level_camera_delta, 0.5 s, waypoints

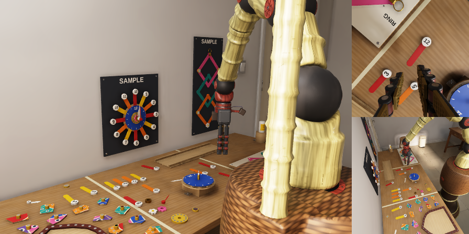R 203 409 1256, 0 100 0, -2 0 -100, 26. Base. Camera 527, 0 21 98, 100 -1 0

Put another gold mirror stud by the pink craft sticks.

R500499499 B487624500
